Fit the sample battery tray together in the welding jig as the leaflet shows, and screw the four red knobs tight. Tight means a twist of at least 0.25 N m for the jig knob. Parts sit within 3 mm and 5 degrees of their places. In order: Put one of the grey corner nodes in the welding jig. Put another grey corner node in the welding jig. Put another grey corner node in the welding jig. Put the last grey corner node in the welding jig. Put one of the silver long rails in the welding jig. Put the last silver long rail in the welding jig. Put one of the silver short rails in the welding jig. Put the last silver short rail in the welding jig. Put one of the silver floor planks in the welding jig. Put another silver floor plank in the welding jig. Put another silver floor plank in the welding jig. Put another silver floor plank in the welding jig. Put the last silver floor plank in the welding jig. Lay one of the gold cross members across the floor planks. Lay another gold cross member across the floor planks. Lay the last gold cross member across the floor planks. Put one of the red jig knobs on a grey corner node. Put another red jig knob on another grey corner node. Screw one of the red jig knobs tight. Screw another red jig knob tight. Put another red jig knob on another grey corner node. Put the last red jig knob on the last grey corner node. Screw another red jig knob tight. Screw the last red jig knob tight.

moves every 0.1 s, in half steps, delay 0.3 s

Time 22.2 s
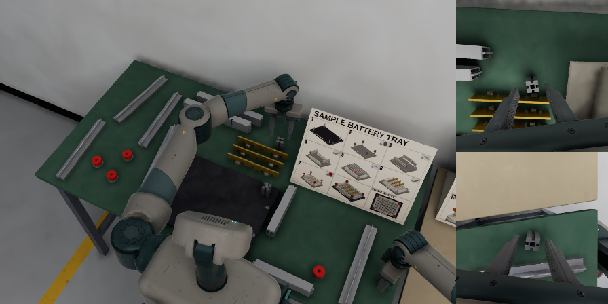C555 R608859374500600500431500428054e639766299 L534853513500600500596500473054e460777471

L498520500
hold
hold
R498498500500500500464 L496498499500500500464
hold
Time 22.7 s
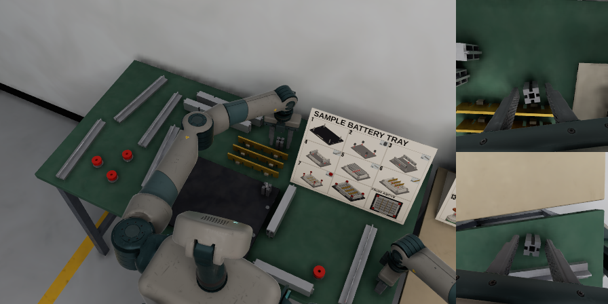C555 R607864374500600500431500428054e639768300 L534864513500600500596500473054e461785470

hold
hold
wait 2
R498480500 L498480500
R498460500 L498460500
R496430499 L499430498
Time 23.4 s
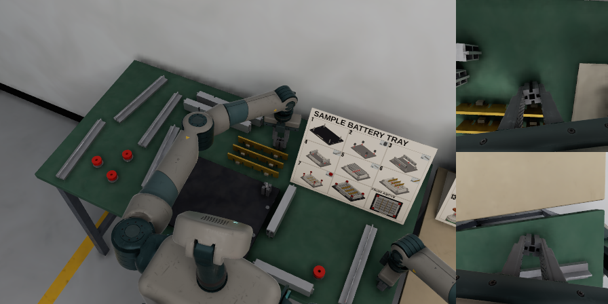C555 R608864374500600500431500428027e639768300 L534864513500600500596500473028e461785470

R489412501 L491412496500498500500
R459410515500498500500 L461406490498486500500
R422422532498496500500e506456576 L425414486498468500500
R387448548498494500500e507454623 L387438480498452500500
R368470558499492498500e500452657 L366460475498442500500
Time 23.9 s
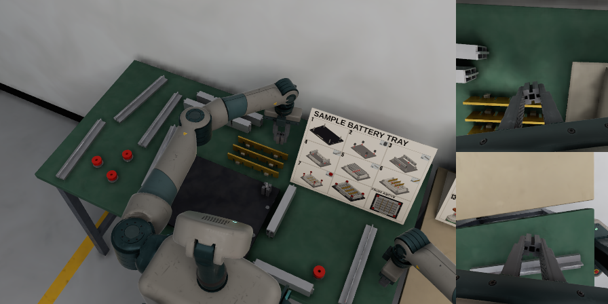C555 R607852374500600501431500428027e639766297 L534853513500600501596500473028e460780471

R360486558500492500500e489460668 L354476472498438500500
R358492556500490500500e479466676 L353480468498436500500
R358492551501490502500e462468678 L354482466498436500500
R356492549500490502500 L353482468498434501500
R353488546501490502500 L351482469498434501500
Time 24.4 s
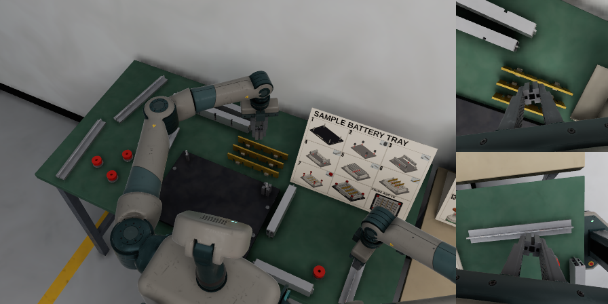C555 R583844385501600500434501425027e639757321 L510842509500600501600500509028e434773476

R351486544500488502500 L351482469498434501500
R353486538501488502500e410482663 L353482470498436500500
R353484536500488502500e398478656 L353482468498436500500
R354482532501488502500e388480643 L353484468498436500500
R352480531500488502500e378482635 L357488469498436501500
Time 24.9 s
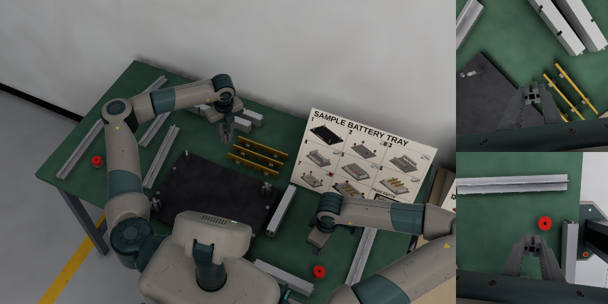C555 R553842396501600500441500420027e629751360 L479838503500600501584499554028e402772473

R353480529502488500500e373484623 L379502474498446501500
R353480528500488500500e365486611 L406518479498458501500
R354482526501488502500e365490596 L444532484498474501500
R358488523500488502500e366496584 L473536491
R376500519501490502500e382506568 L495526495
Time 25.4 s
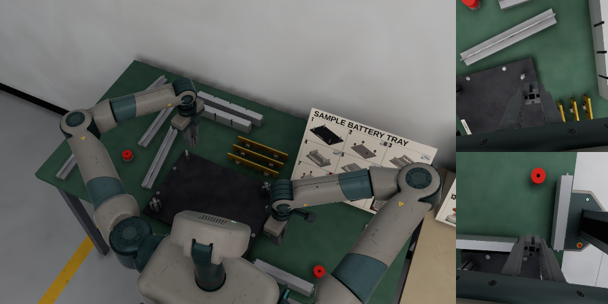C555 R521838403501600500448500415027e604746392 L450836498501600500553500585028e374771463

R402514515e403516552
R440528508501496502500 L500500498502500500500
R472534503 L501496496
R494528499
hold
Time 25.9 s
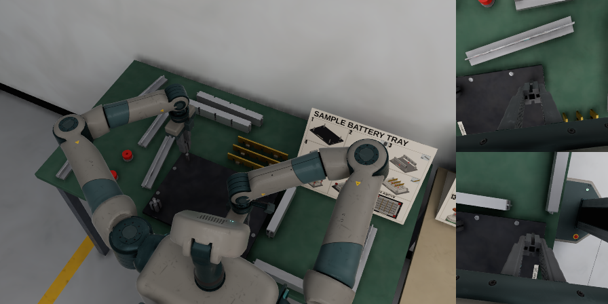C555 R494838408501600500454500411027e576745410 L445843497500600499545501589028e369773459

hold
hold
hold
hold
hold
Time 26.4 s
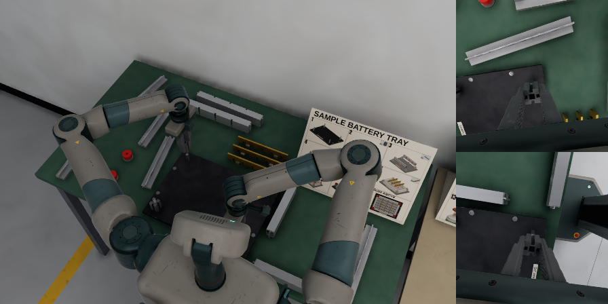C555 R492842409500600500455500411027e573749412 L445842496500600500545500589028e368773459

R503498495 L505496497
L505496495
hold
hold
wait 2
R501500496 L501500496
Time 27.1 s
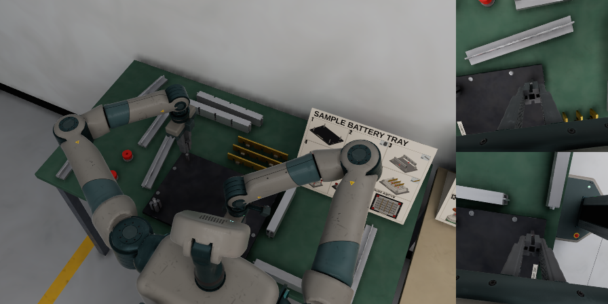C555 R493842409500600500455500411027e573749412 L445842496500600500545500589028e369773459

R501502496 L501502494
R501506496 L501506494
R501510496 L501508496
R501512496 L501510496
R501512496 L500512498
R501512496 L503512497
